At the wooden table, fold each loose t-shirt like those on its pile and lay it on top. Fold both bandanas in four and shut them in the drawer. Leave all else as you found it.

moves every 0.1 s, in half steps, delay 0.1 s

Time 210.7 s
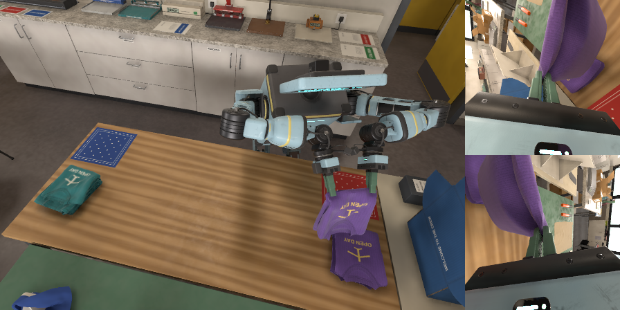C548 R597694370522561424505421439006e509650414 L634694373494561421495579561006e707660449

R514502456497504495500 L514502443499504496500
R517500452497504495500 L517502440497504495500
R518500446497504495500 L519500434497504495500e491506489
R520502442497504495500 L520502428497506495500e488506486
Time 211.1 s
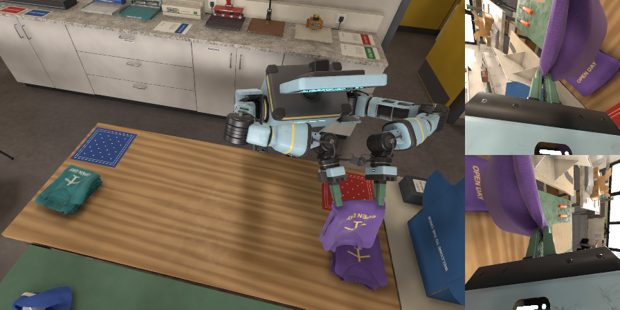C548 R601695360521559422501420440006e513654411 L638695360494560420499580560006e706662446

R521502438497506494500e530512490 L519500424497506495500e484510482
R521502436495506493500e532512490 L521502420495506495500e483512479
R523502437495504495500 L521502420495506495500
R523504437497504495500 L523504422497504495500
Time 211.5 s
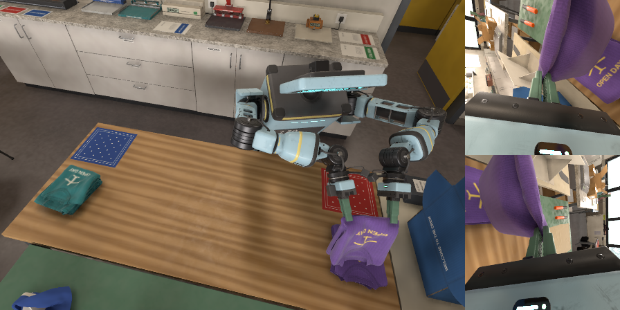C548 R606696346520556420496419442006e521657409 L643695342492558419505581558006e701665441

R523506437497506495500 L523508422497504495500
R524510441497506495500 L522510426496504497500
R524510445497504495500 L522512432496504497500
R521510448e541518496 L519510438496504497500e471514476
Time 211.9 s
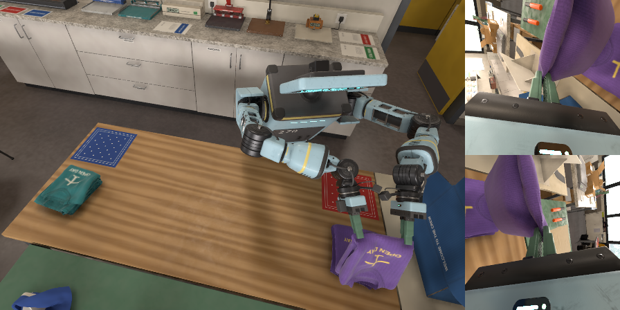C548 R611698332518554418491418444006e530663407 L648698326491557418509582556006e695669435

R521510452496504497500 L516510444496504497500e469514477
R518508460 L515508452e471516480
R515508468498502498500 L513508462498502500500e476514484
R507502481 L507502479
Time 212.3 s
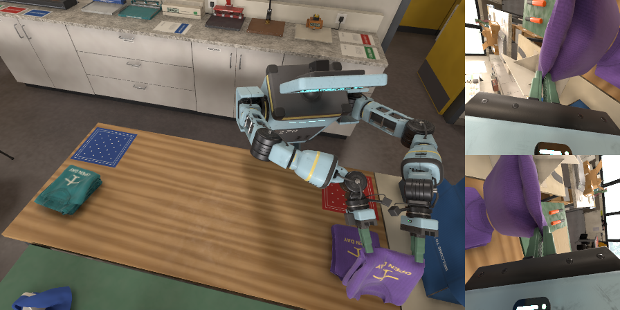C548 R615700323517553417489417445006e538666406 L651700315490556418511583555006e689672431

R503500496
hold
hold
hold
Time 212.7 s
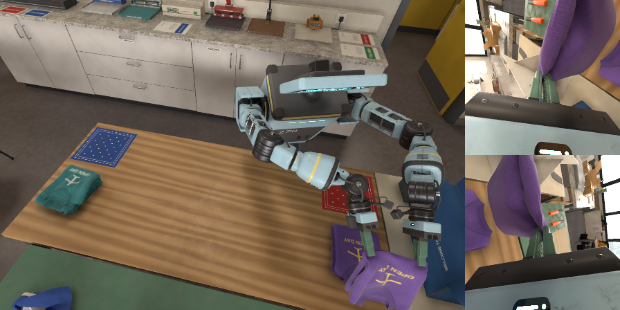C548 R615700322518553417489417445006e539667406 L651700315490556418511583555006e688672430

hold
L500500500
hold
hold
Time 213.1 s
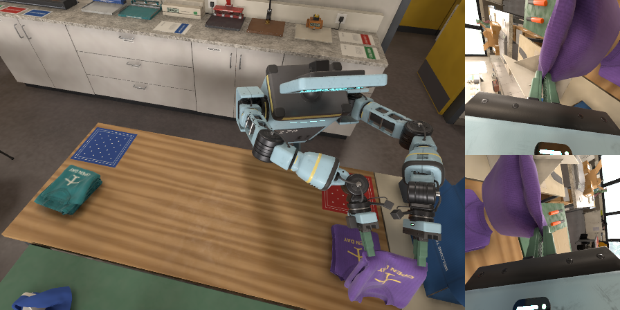C548 R615700322518553417489417445006e539667406 L651700315490556418511583555006e688672430

hold
hold
hold
hold
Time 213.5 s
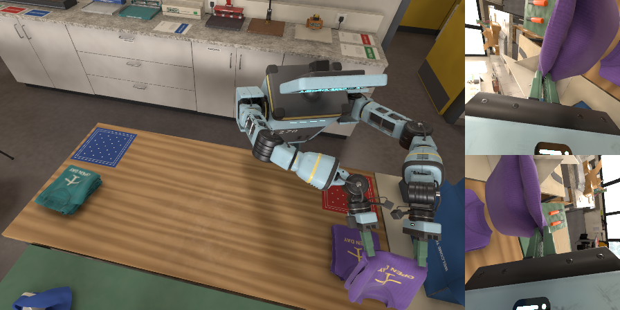C548 R615700322518553417489417445006e539667406 L651700315490556418511583555006e688672430

hold
hold
hold
hold
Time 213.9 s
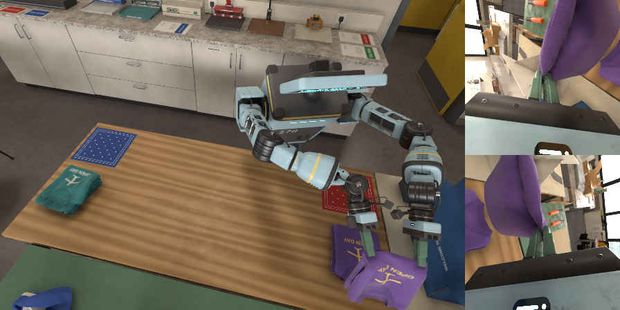C548 R615700322518553417489417445006e539667406 L651700315490556418511583555006e688672430

hold
hold
hold
hold
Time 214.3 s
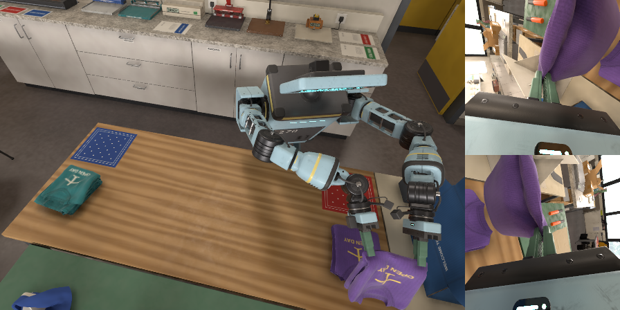C548 R615700322518553417489417445006e539667406 L651700315490556418511583555006e688672430

hold
R499508504 L497510504
R497518510 L497520510
R496524514 L496524514
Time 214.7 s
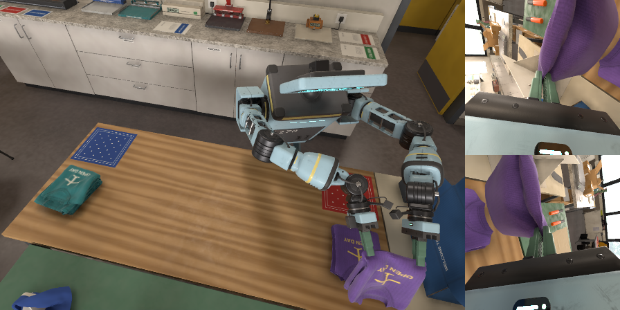C548 R615702323518553417489417445006e538667406 L651702316490556418511583555006e689673431

R497524518 L497522518
R499524522 L501524522
R500522526 L502524527
R504520531 L503522533
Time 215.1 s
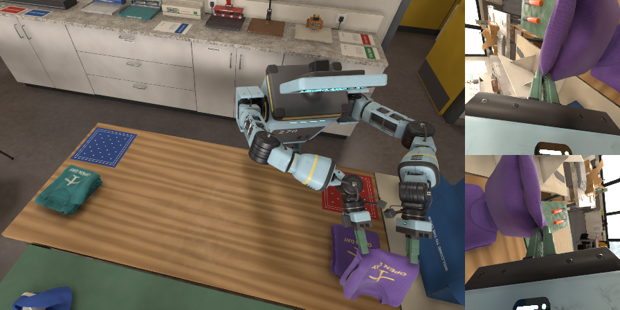C548 R615707328518553417489417445006e535668405 L651707320490556418511583555006e694675433

R507518535 L507520537
R509520540e498494502 L511520540
R510522542 L510522542
R512524544 L510524542
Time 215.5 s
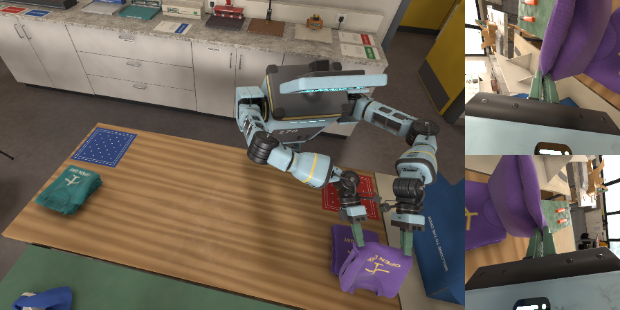C548 R616712337518553417489417445006e535668405 L653712329490556418511583555006e702676438

R512530544 L510528542e533508525
R512532544 L512530544e529504524
R510530542 L510530542e529510524
R507516525 L507518525
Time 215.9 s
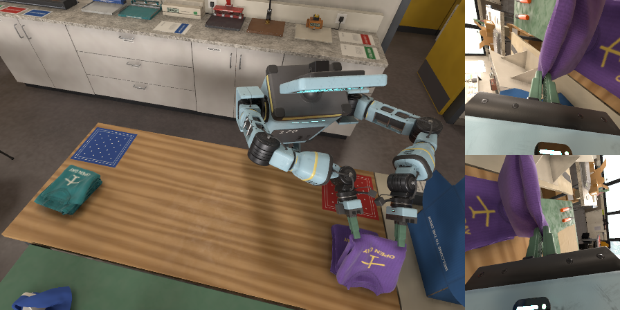C548 R619718346518553417489417445006e536669405 L655718339490556418511583555006e709678444

hold
hold
R500500500
hold
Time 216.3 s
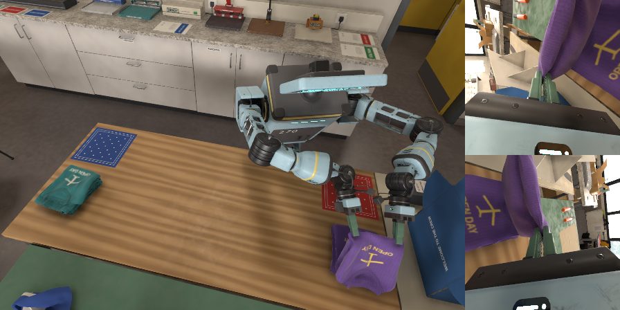C548 R619719347517553417489417445006e536670405 L655719340490556418511583555006e709678444

hold
hold
R500500500 L502500500
hold
hold
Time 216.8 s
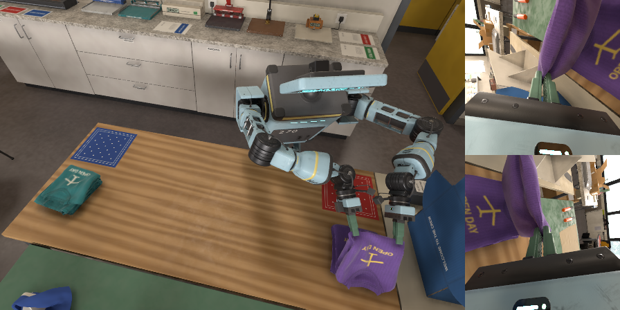C548 R619719347517553417489417445006e536670405 L655719340490556418511583555006e709678444

hold
R505516519 L505514519
R509532538 L509530536498500498500
R512540544498500500500 L512540542
R511538540 L511540540
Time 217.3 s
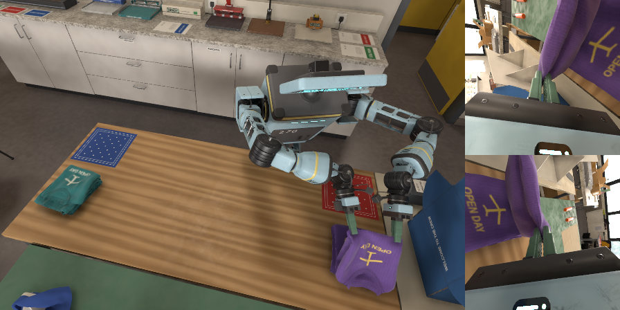C548 R620724353518553417489417445006e538673404 L657724345490556417512583555006e713682448

R509542538e516516500 L509542538
R509542536e518514501 L509542536
R509540536 L509542536
R509542536 L509542536
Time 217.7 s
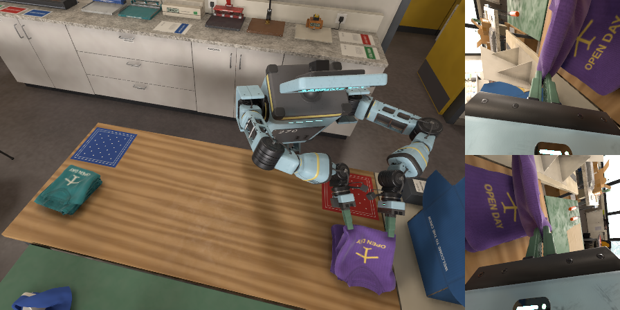C548 R623733361518552417489417445006e541677404 L659733353490556417512583555006e718687453

R510538532 L508538531
R508540529 L508540529
R506538527 L506538527
R506538527 L507538525
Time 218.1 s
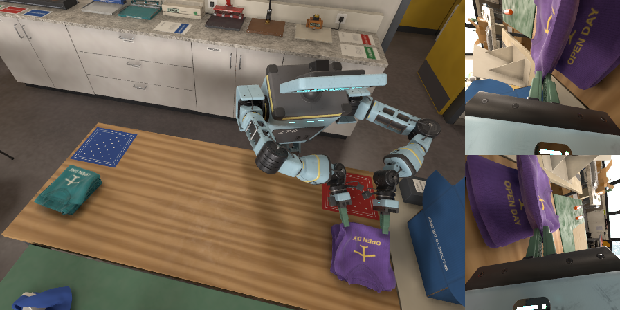C548 R624742368518553417489417445005e545682404 L661742361490556418512583555006e721692457

R507534525e516520502 L507534523
R505532523e516518502 L505532523
R505528519e516516504 L505530521e507510511
R505528519e516516504 L503528519
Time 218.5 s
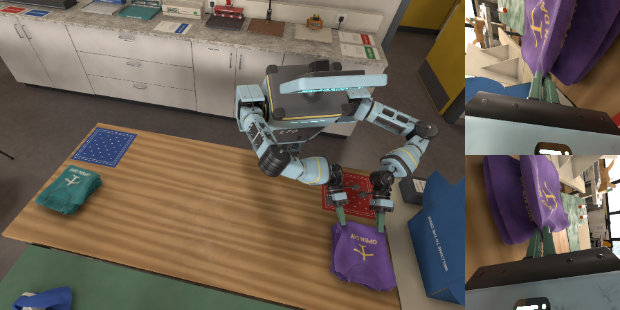C548 R626749374518553417489417445005e549687405 L662749366490556418512583555006e723696460

R504526517 L504524517
R502522514 L504522515
R503510508 L503510506
hold
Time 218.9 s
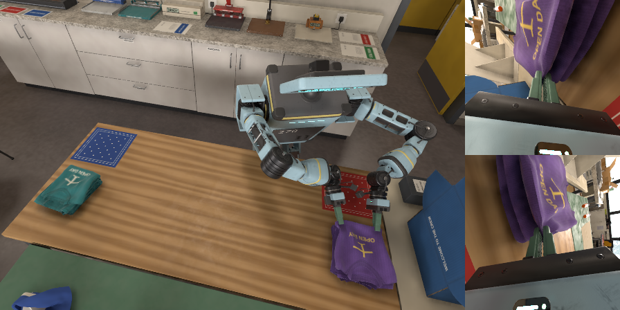C548 R626754377517553417489417445005e551690406 L663754369490556418512583555006e723698462

L500500500
hold
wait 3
R498500498
hold
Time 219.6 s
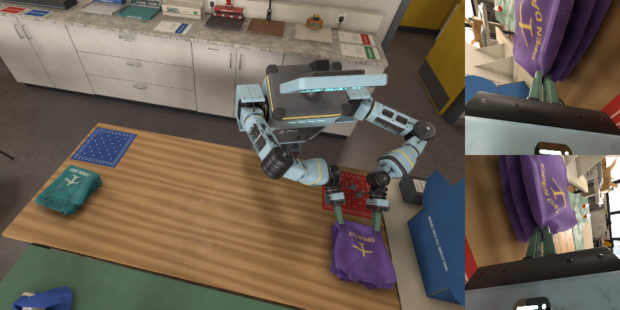C548 R626754377517553417489417445005e551690406 L663754369490556418512583555006e723698462

hold
hold
R501500504 L499502504
R501500508 L501502508
R501502510 L501502510
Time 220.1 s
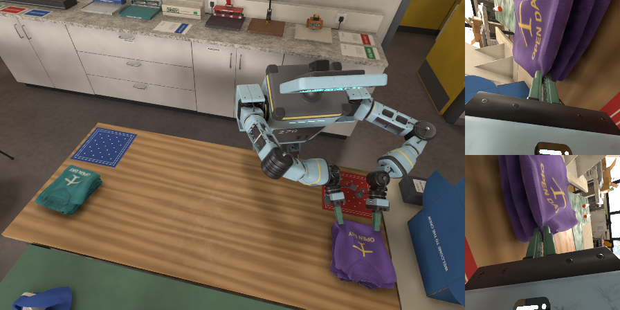C548 R626754378518553417489417445005e551690406 L663754370490556418512583555006e724698462

R501502510 L501502508
L501502504
hold
hold
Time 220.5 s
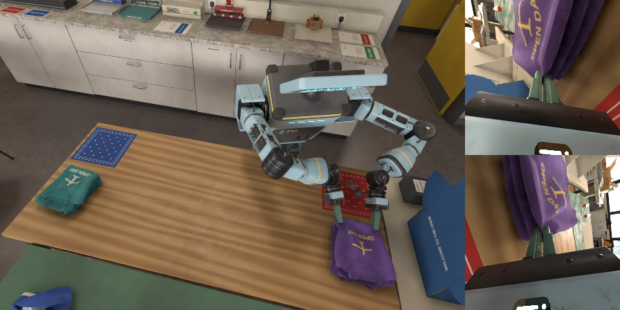C548 R626755379518553417489417445005e551690406 L663755371490556418512583555006e724699463

R500500500500500500513 L500498500500500500513
R500498500
L500498500
R500496502 L500498502
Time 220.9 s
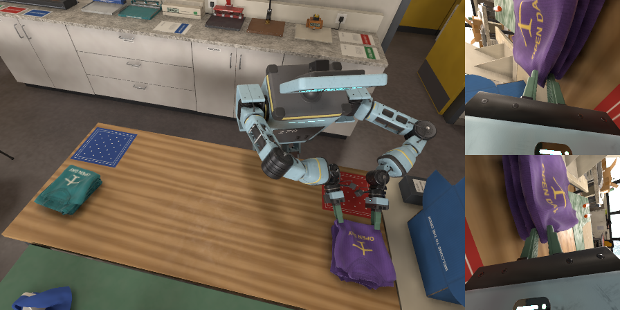C548 R626754379518553417489417445019e551690406 L663754371490556418512583555019e724698463

R500496512 L500494512
R501494524 L501492524
R499490534 L497490534
R497488536502500498500e504490501 L497490536502500500500
